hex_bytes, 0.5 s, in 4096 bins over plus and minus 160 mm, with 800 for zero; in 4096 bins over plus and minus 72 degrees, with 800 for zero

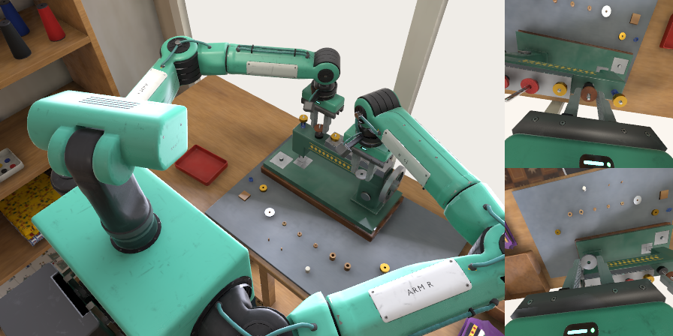R 226 769 624, 0 100 0, -74 0 67, 31. L 147 808 837, -1 100 0, -75 -1 67, 31. Base. Camera 1068, -5 76 65, 100 6 0

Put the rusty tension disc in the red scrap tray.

800800800800800800FFF851886532800800800FF0800800800
